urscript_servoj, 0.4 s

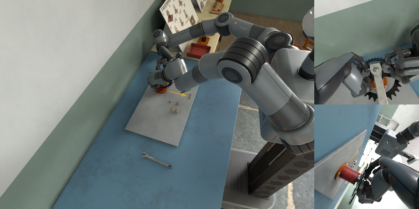R joints 68 60 -94 57 -3 99 -22, 578 -177 942, 23 94 -24, -97 24 0, 0, tips 18 33 108, 25 54 110, 6 45 66, -13 42 58. L joints 136 23 -139 106 59 -16 149, 579 -111 931, -4 -36 -93, -100 -6 7, 4, tips 17 -32 108, 25 -61 109, 6 -44 75, -13 -40 66. Torso joints 580. Camera 403 590 1682, 16 -59 -79, -97 -23 -3
servoj([1.1920, 1.0528, -1.6341, 1.0025, -0.0463, 1.7293, -0.3839]) # right
rq_move(255) # right
set_thumb([0.018, 0.033, 0.108]) # right
set_index([0.025, 0.054, 0.110]) # right
set_middle([0.006, 0.045, 0.066]) # right
set_ring([-0.013, 0.042, 0.058]) # right
servoj([2.3737, 0.3967, -2.4197, 1.8561, 1.0319, -0.2758, 2.5963]) # left
rq_move(245) # left
set_thumb([0.017, -0.032, 0.108]) # left
set_index([0.025, -0.061, 0.109]) # left
set_middle([0.006, -0.044, 0.075]) # left
set_ring([-0.013, -0.040, 0.066]) # left
set_torso([0.580])

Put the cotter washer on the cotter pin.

servoj([1.1870, 1.0625, -1.6211, 1.0322, -0.0415, 1.7066, -0.3908]) # right
set_thumb([0.019, 0.038, 0.106]) # right
set_index([0.025, 0.050, 0.107]) # right
set_ring([-0.014, 0.042, 0.058]) # right
servoj([2.3745, 0.3943, -2.4200, 1.8547, 1.0341, -0.2749, 2.5954]) # left
rq_move(246) # left
set_middle([0.006, -0.044, 0.074]) # left
